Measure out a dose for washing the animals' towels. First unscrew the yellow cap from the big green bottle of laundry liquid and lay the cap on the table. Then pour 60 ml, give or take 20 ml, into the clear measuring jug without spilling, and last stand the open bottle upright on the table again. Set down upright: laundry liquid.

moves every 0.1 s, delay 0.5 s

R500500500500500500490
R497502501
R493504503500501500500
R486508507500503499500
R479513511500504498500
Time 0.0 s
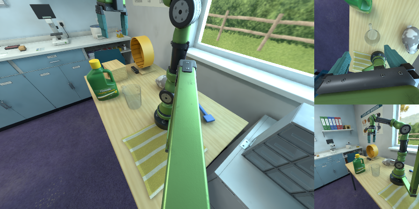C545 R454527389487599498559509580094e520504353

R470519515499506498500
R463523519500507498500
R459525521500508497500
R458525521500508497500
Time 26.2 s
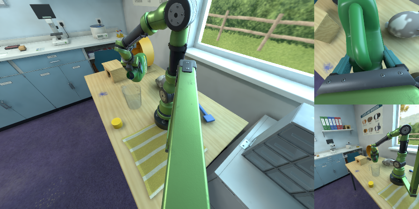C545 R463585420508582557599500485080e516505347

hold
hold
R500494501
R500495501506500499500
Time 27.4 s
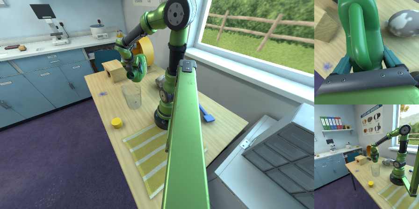C545 R463586419508582557599500485080e516505347

hold
hold
hold
hold
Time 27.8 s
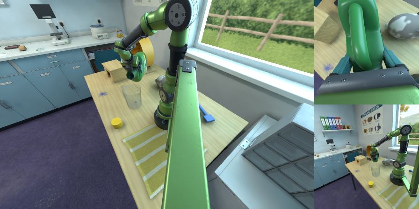C545 R463584420509580560599500486080e516505346

R500494500
hold
hold
hold
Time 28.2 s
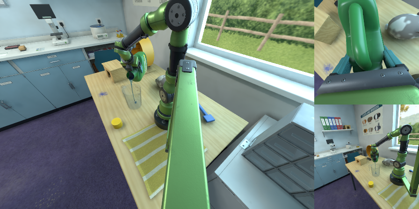C545 R463584419509580560599500486080e517505346

hold
hold
hold
hold
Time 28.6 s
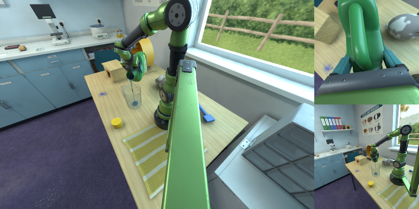C545 R463584419509579560599500486080e517505346

hold
R501495500504500499500
R501497500501500500500
R500498501499500500500
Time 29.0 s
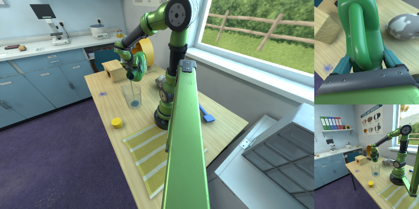C545 R463584419509579560599500486080e517505346

R500495501498500500500
R501491501499500500500
R501489500501500500500
R500489500503500500500
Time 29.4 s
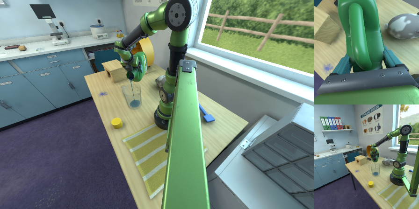C545 R463585419508581558599500486080e517505346

hold
R500493501507500499500
R501494501508500499500
R501494501508500499500
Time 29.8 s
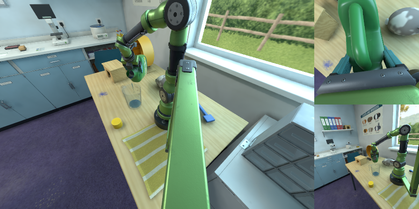C545 R463585419507586550599500486080e516505348

hold
R499494500506500499500
hold
R500494500
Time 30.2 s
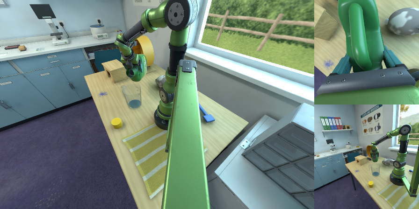C545 R463584420507586551599500486080e517505347

R501494501506500499500
hold
hold
R501498500507500499500
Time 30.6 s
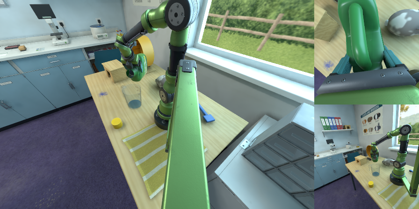C545 R463584419507585552599500486080e517505347

R500502500511500498500
R500500500512500498500
R500494500511500499500
R500491500509500499500
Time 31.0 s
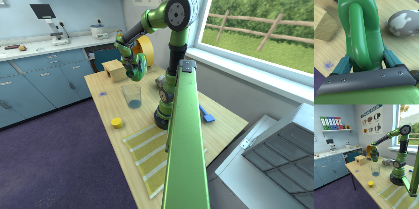C545 R463584420508585553599500486080e517505347

R500492500508499499500
R501493500
hold
hold
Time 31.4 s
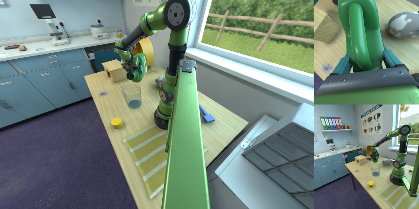C545 R463586420509580559599500485080e516505347

hold
R500496500503500499500
R500498500499500499500
R501495500497501500500
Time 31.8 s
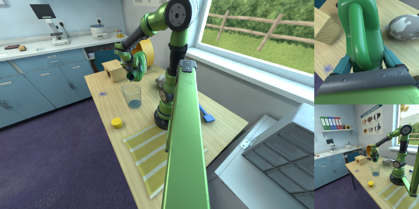C545 R463585419508578562599501486080e517505346

R501490501499501500500
R501488501502500500500
hold
hold
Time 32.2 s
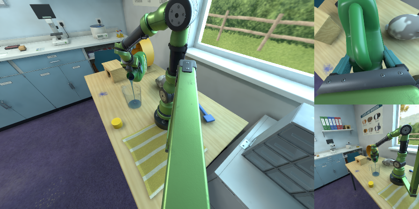C545 R463586419508581558599500486080e516505347

hold
hold
hold
hold
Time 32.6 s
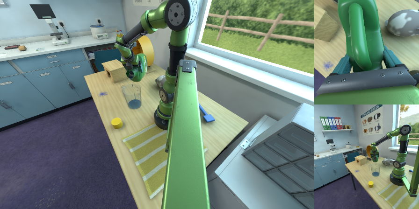C545 R463584419508585553599500486080e517505347

hold
hold
hold
hold
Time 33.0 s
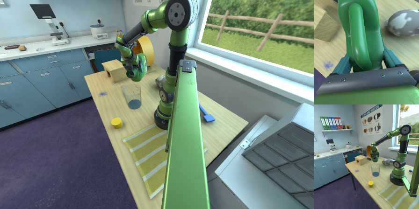C545 R463584419508584553599500486080e517505347

hold
hold
hold
hold
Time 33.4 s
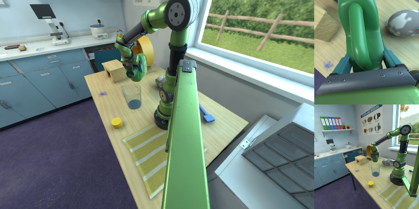C545 R463584419508584553599500486080e517505347

hold
hold
hold
R500491500503500499500
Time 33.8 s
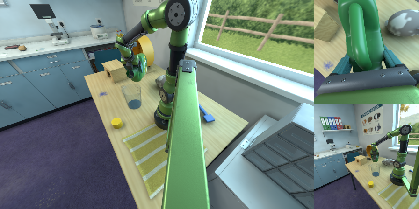C545 R463584419508584553599500486080e517505347

R500487499500500500500
R500482499497500501500
R500479499495500501500
R500476500494500501500
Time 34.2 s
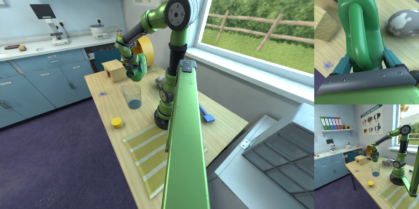C545 R463584419508584553599500486080e517505347

R499475501493500501500
R499475503493500501500
R500476505492501502500
R499476510491502502500
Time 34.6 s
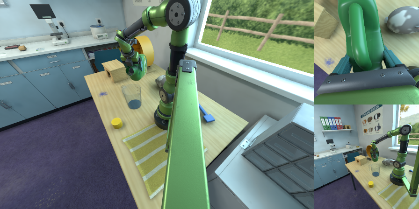C545 R463581419506590544599500486080e517505347

R495477513490502502500
R486480511491505502500
R476484506490508503500
R467487502489511504500
